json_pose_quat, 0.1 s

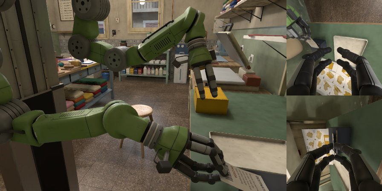R 591 -100 932, 92 11 -38, -38 -4 -93, 0, tips 18 -7 146, 18 5 146, -18 6 146, -18 -5 146. L 549 121 1032, 33 -34 -88, -4 93 -37, 13, tips 19 14 147, 18 -15 146, -18 -14 147, -18 15 146. Base. Camera 552 -467 1218, -34 88 -33, 93 36 0
{"right": {"position": [0.591, -0.100, 0.932], "rotation": [0.416, -0.620, 0.553, -0.371], "gripper": 0.000, "thumb": [0.018, -0.007, 0.146], "index": [0.018, 0.005, 0.146], "middle": [-0.018, 0.006, 0.146], "ring": [-0.018, -0.005, 0.146]}, "left": {"position": [0.549, 0.121, 1.032], "rotation": [0.159, -0.049, 0.969, -0.185], "gripper": 0.013, "thumb": [0.019, 0.014, 0.147], "index": [0.018, -0.015, 0.146], "middle": [-0.018, -0.014, 0.147], "ring": [-0.018, 0.015, 0.146]}, "base": [0.000, 0.000, 0.000]}

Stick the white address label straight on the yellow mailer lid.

{"right": {"position": [0.570, -0.102, 0.952], "rotation": [0.415, -0.620, 0.552, -0.371], "thumb": [0.018, 0.003, 0.141], "index": [0.018, -0.010, 0.140], "middle": [-0.018, -0.008, 0.139], "ring": [-0.018, 0.011, 0.138]}, "left": {"position": [0.551, 0.121, 1.031], "gripper": 0.012, "index": [0.018, -0.014, 0.147], "middle": [-0.018, -0.015, 0.147], "ring": [-0.018, 0.014, 0.147]}}
